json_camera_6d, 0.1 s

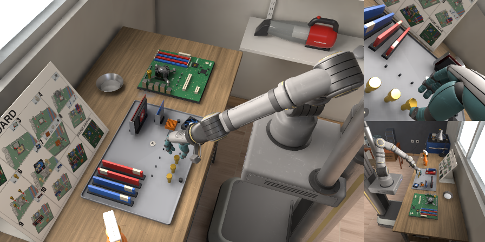R -16 101 1059, -3 65 76, -84 -43 33, 26, tips 12 20 104, 18 59 105, 3 59 105. Base. Camera 926, 3 -65 -76
{"arm": {"position": [-0.016, 0.101, 1.059], "rotation": [-0.540, 0.624, -0.564, -0.841, -0.428, 0.331], "gripper": 0.026, "thumb": [0.012, 0.020, 0.104], "index": [0.018, 0.059, 0.105], "middle": [0.003, 0.059, 0.105]}, "base": [0.000, 0.000, 0.000]}

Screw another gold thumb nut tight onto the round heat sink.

{"arm": {"position": [-0.016, 0.106, 1.064], "rotation": [-0.533, 0.628, -0.566, -0.845, -0.423, 0.326], "gripper": 0.026, "thumb": [0.012, 0.020, 0.104], "index": [0.017, 0.059, 0.105], "middle": [0.003, 0.058, 0.105]}, "base": [0.000, 0.000, 0.000]}
